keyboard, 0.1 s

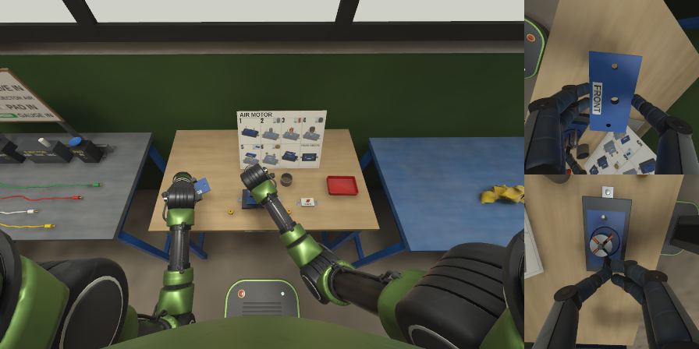R -36 800 414, 0 100 0, 16 0 -99, 0, tips 0 -8 145, 12 7 146, -12 6 146. L -281 756 396, -5 95 32, -42 -31 85, 53, tips 0 35 145, 12 -35 146, -12 -35 147. Base. Head 0 58. Camera 927, 0 85 53, 100 0 0

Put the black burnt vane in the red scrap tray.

R> d10 r9 w2 e2 L> x15
